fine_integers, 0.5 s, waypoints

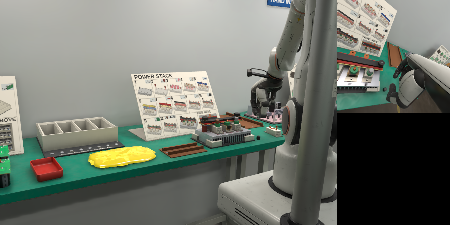R 499 -277 101, 4 -2 -100, 89 -46 4, 10, tips 25 44 154, 25 89 157, 9 62 104, -14 57 93, -30 55 84. Base. Camera -399 670 398, 85 -48 -22, -49 -87 2
49862,-27730,10097,26511,16208,322,1017,2464,4407,15446,2508,8900,15686,909,6207,10447,-1393,5705,9308,-3003,5511,8446,0,0,0

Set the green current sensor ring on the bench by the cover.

50760,-24094,12121,27812,13891,209,1006,2472,4414,15446,2507,8880,15673,909,6207,10547,-1401,5719,9268,-2959,5514,8444,1,-1,-2
